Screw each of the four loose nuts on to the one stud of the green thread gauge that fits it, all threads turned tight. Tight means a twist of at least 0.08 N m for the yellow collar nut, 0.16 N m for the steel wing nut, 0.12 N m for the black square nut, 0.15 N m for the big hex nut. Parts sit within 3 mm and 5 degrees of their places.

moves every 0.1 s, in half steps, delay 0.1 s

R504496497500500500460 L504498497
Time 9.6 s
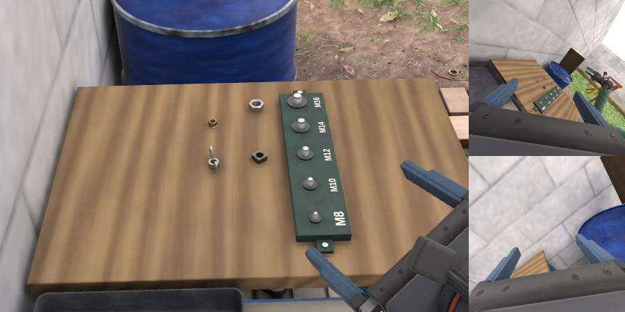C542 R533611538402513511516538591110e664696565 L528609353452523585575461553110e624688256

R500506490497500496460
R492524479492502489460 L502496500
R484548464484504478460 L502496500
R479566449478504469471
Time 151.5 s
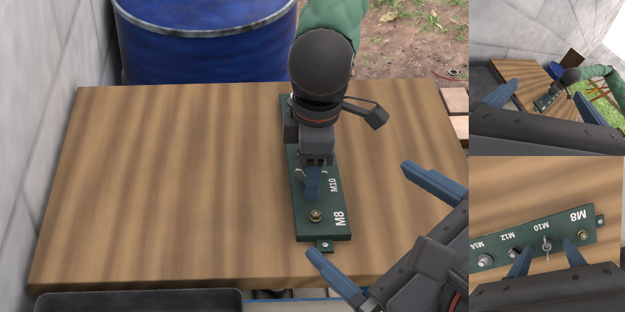C542 R527673427500600500517500401058e570582541 L528609353452523585575461553110e623688256

R504498499500390500500
R504496497500386500500e491512494
R502496498500388500500
R502498500500388500500e490510492
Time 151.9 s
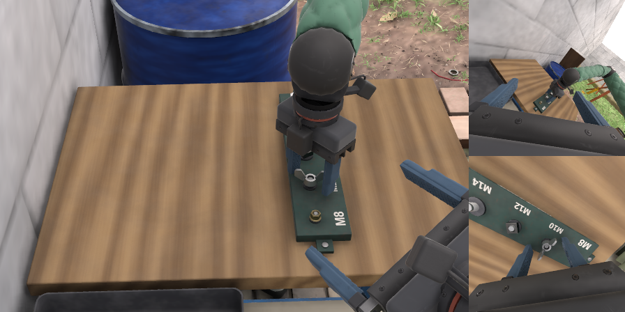C542 R527673427500600500584500445058e570585542 L528609353452523585575461553110e623688256

R502498500500388500500
R502496498500388500500e490508492
R502496500500390500500
R504496499500388502500e493508493
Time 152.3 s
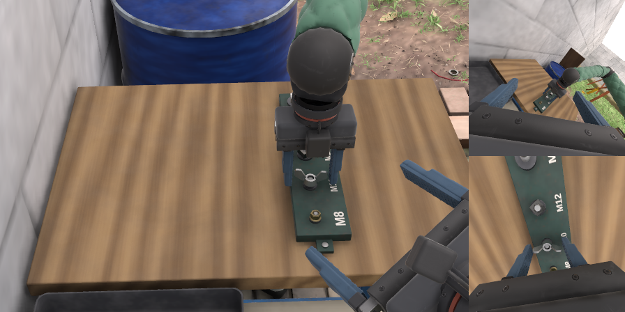C542 R527673428501600500597500525058e570586542 L528609353452523585575461553110e623688256

R504498499500388502500
R502496498500388500500e490508492
R502498498500390500500
R502496498500406500500e490508490
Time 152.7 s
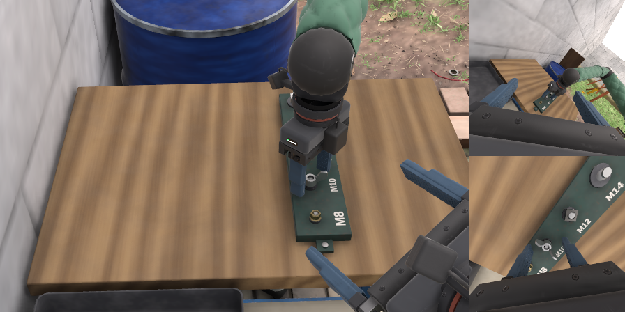C542 R527673427500600500547500588058e570588542 L528609353452523585575461553110e623688256

R502498500500428500500
R502496500500458500500
hold
hold
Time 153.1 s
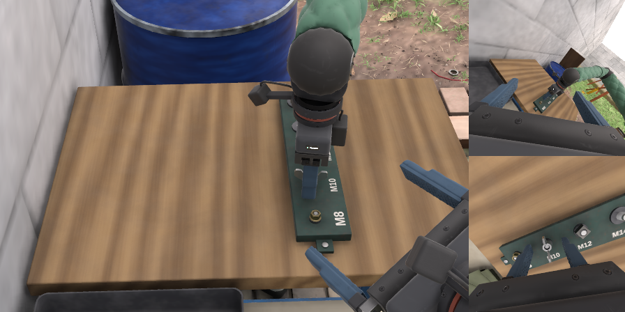C542 R527673428500600500514500599058e570589543 L528609353452523585575461553110e623688256

R504498499500500500460
R504498499500500500460
R502496498500502502460
R502496498500502502460
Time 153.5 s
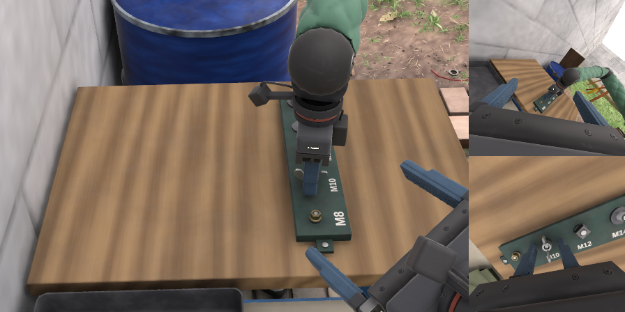C542 R527673428500600500515500599020e570589543 L528609353452523585575461553110e623688256

R502496500500500500500
hold
hold
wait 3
R502496498500546500500e492494489
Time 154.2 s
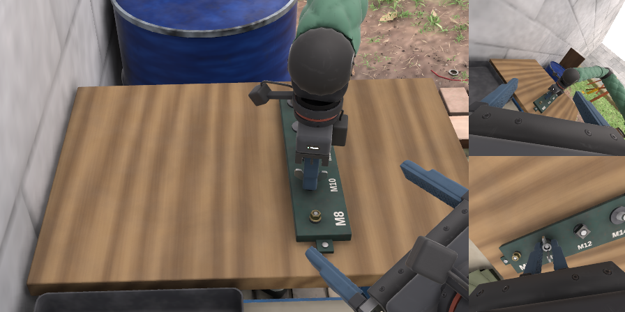C542 R527673428500600500515500599019e570589543 L528609353452523585575461553110e623688256

R502496498500592500500
R502496498500610500500e492494489
R502496498500612500500
R502496498500610500500e492494487
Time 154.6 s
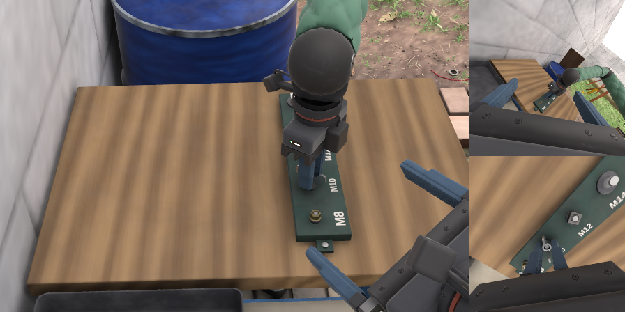C542 R527673428500600500571500570019e570587542 L528609353452523585575461553110e623688256

R502496498500612500500
R502496498500612500500e492492487
R502496498500612500500
R502496498500612500500e492492487
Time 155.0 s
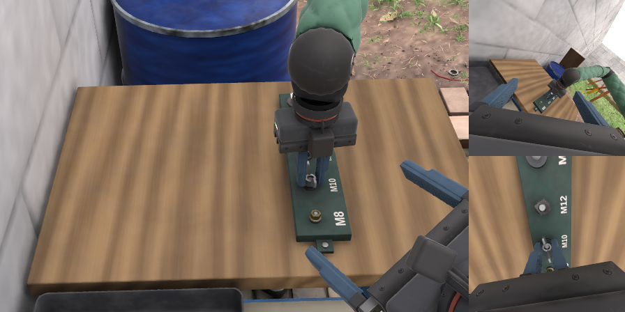C542 R527673428500600500599500484019e570585542 L528609353452523585575461553110e623688256

R502496498500610500500
R502496498500610500500e492494487
R502496498500612500500
R502496498500614500500e492492487
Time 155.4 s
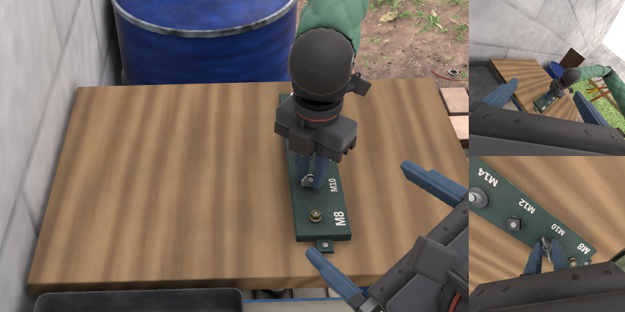C542 R527673428500600500555500417019e570584541 L528609353452523585575461553110e623688256

R502496498500610500500
R502496498500596500500e492492487
R502496498500574500539
R502496498500540502500
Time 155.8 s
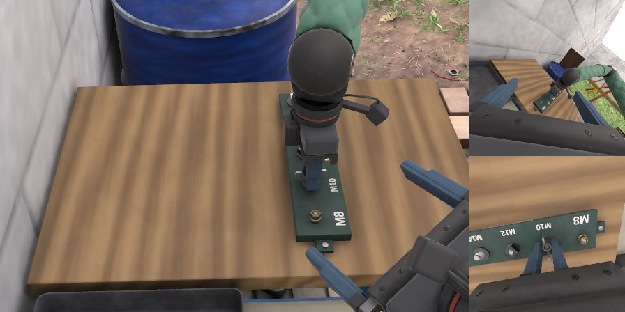C542 R527673428501600500495500400019e570582540 L528609353452523585575461553110e624688256

hold
R502498500500502500500
hold
hold
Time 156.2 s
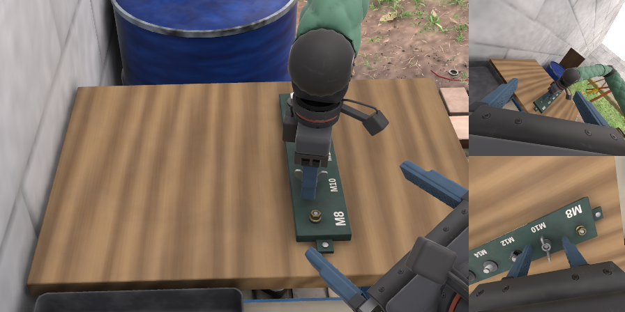C542 R527674427500600500483500402058e570582541 L528609353452523585575461553110e624688256

R504496499500492500500
R504496499500454500500e492504491
R502496500500412500500
R502496498500392500500e491512494
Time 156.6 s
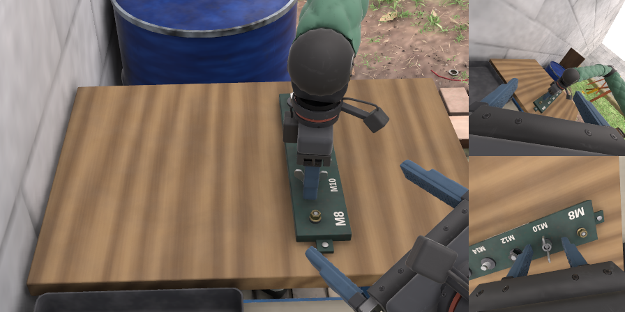C542 R527673428500600500516500401058e571583541 L528609353452523585575461553110e623688256

R502498500500388500500
R504496497500388500500e490510492
R504498499500390500500
R502496498500388502500e490508492
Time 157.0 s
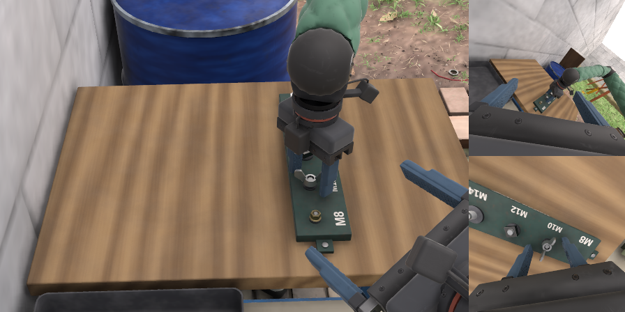C542 R527673428500600500577499437058e571585542 L528609353452523585575461553110e623688256

R502498500500388502500
R502496498500388500500e490508492
R502498500500386500500
R502496498500390500500e490508492
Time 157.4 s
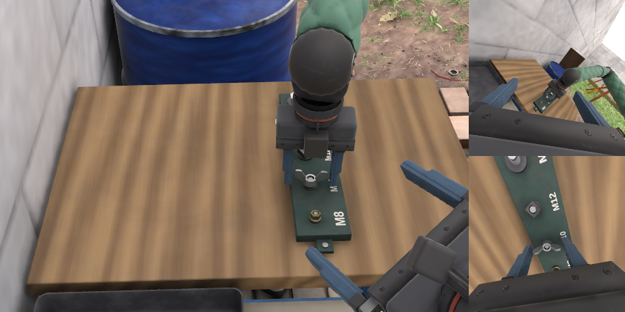C542 R527674428500600500599500515058e570586542 L528609353452523585575461553110e623688256

R504498499500390500500
R502496498500388502500e490510490
R502496500500390502500
R502496500500406500500e493506493
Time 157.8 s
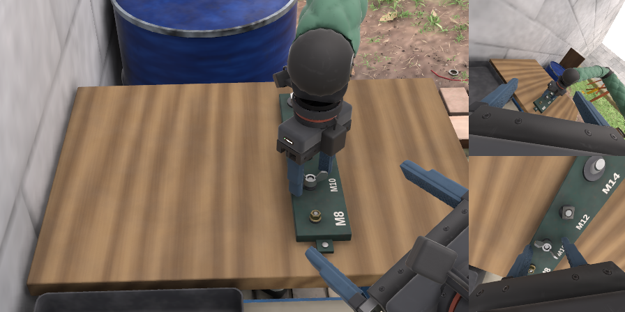C542 R527674428500600500556500583058e570588543 L528609353452523585575461553110e623688256

R504498499500426500500
R504496497500460500500
R502496500500486500500
R502496500
